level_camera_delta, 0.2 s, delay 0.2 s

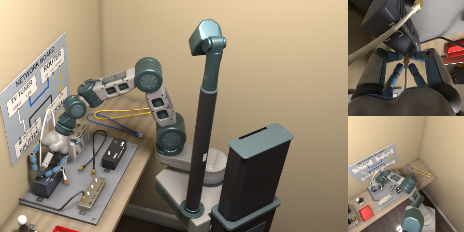R -388 1195 1199, -42 81 -41, 8 -42 -91, 27, tips 0 -23 157, 23 0 157, 0 23 157, -23 0 157. Base. Camera 1312, 4 61 79, 100 -7 0

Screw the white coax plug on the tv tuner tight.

R499500500500504500487t500506500i493500500m500494500r506500500 B500500500
